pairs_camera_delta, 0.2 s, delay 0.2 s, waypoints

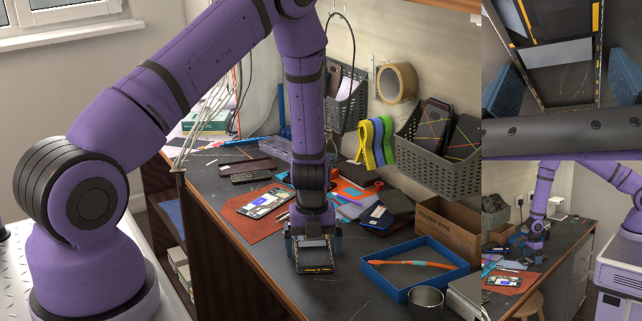R 159 192 1312, 8 90 44, 100 -6 -7, 94. Camera 746, -9 -91 -42

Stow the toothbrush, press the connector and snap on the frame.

position x=+0 y=+0 z=+0 grip=-26
